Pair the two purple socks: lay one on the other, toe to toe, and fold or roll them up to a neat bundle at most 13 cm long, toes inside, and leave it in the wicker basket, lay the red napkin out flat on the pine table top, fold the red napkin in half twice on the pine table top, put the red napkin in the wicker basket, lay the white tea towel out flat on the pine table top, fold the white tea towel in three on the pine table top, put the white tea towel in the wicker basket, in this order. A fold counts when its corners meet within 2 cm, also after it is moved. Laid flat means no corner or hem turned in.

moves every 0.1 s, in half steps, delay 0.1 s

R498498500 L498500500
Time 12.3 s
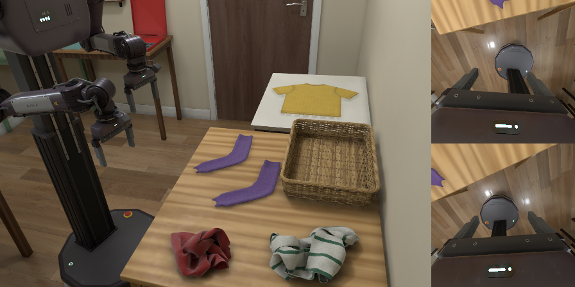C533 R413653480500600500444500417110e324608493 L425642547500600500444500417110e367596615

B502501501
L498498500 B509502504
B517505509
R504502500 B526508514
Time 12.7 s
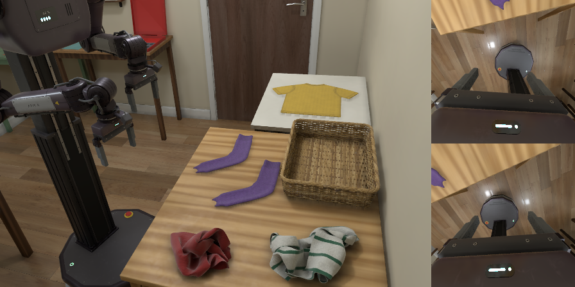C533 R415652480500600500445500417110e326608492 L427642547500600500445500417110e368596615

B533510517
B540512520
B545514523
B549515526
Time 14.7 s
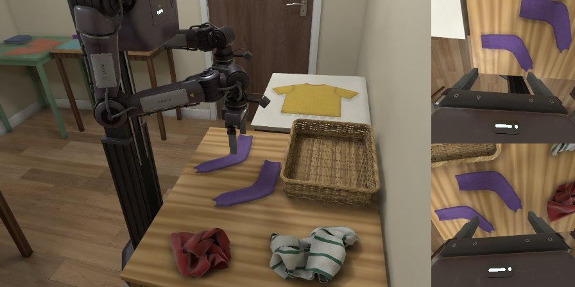C533 R509653486500600500469500405110e420608474 L502642554500600500469500405110e427596604

hold
hold
hold
hold
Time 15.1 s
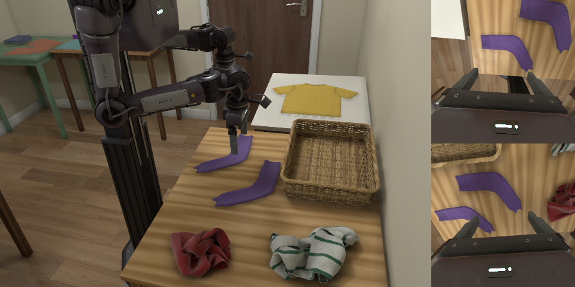C533 R510653486500600500469500405110e421608474 L503643554500600500469500405110e428596603

R496498500
hold
Re502506502 Le502508498
hold
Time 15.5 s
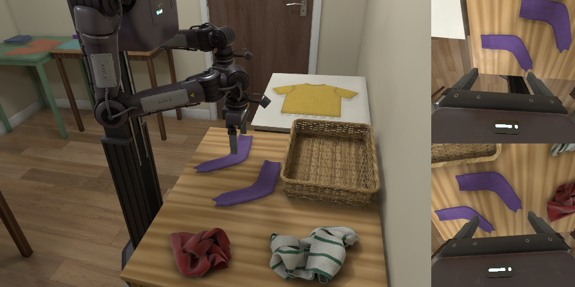C533 R509653486500600500469500405110e421608474 L502642554500600500469500405110e427596603

hold
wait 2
R498498500
R506494503500496496500
R519486508497492492500
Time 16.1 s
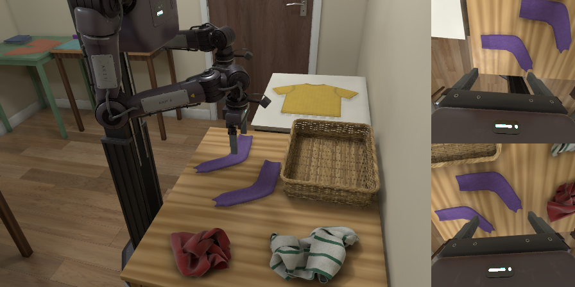C533 R510653486500600500469500405110e421609474 L503642554500600500469500405110e428597603

R530478515495486488500
R541470522492480483500
R550460531490474477500
R557452540489468473500
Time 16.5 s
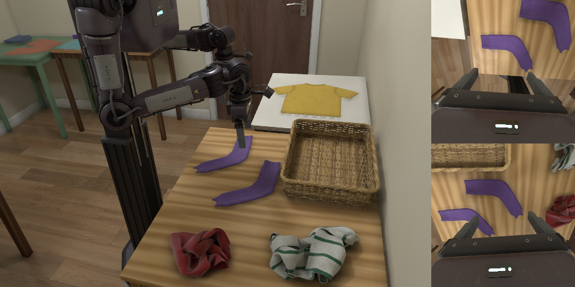C533 R516648490509600496479498402110e425609470 L503642554500600500469500405110e428597603

R557446548487462471500e547500471
R552444555485456469500
R545444564485452469500
R535446569483448470500
